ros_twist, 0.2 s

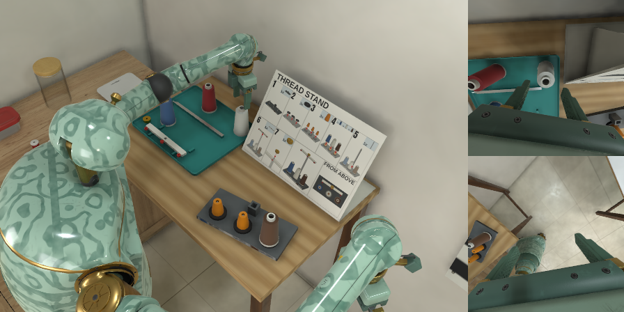R 530 -355 325, 0 0 -100, 0 -100 0, 110. L 568 483 151, -1 -1 -100, 19 -98 1, 62. Base. Camera 168 -726 1236, 20 65 -73, 96 -29 0

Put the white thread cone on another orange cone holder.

right_twist: {linear: {x: 0.000, y: 0.000, z: 0.000}, angular: {x: 0.00, y: 0.00, z: 0.00}}
right_gripper: {position: 0.110}
left_twist: {linear: {x: 0.004, y: 0.007, z: -0.035}, angular: {x: 0.00, y: 0.00, z: 0.00}}
left_gripper: {position: 0.062}
cmd_vel: {linear: {x: 0.000, y: 0.000}, angular: {z: 0.00}}
